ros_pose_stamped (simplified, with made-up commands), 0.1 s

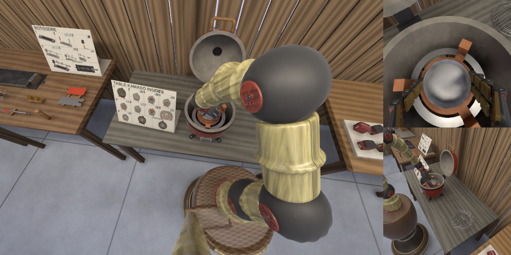R 510 47 192, 35 -27 -90, -67 -74 -3, 102. Base. Camera 38 188 940, 45 -3 -89, -6 -100 0
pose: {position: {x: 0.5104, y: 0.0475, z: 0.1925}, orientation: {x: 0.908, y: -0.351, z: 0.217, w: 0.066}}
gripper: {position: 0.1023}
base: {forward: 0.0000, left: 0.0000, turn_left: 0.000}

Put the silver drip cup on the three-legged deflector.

pose: {position: {x: 0.5103, y: 0.0486, z: 0.1892}, orientation: {x: 0.909, y: -0.351, z: 0.217, w: 0.066}}
gripper: {position: 0.0970}
base: {forward: 0.0000, left: 0.0001, turn_left: 0.000}
